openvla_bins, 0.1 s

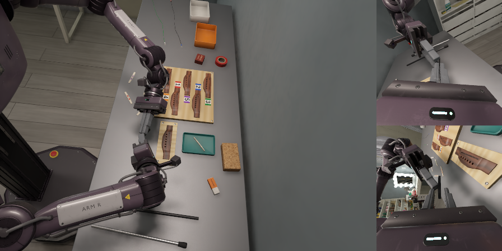R -153 52 871, -24 -54 81, 24 77 58, 24. L -156 18 892, -21 94 -25, -88 -7 47, 2. Camera 1675, 11 -55 -82

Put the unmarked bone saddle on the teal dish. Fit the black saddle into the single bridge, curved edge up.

130 132 122 128 128 128 60 129 128 129 129 127 128 0
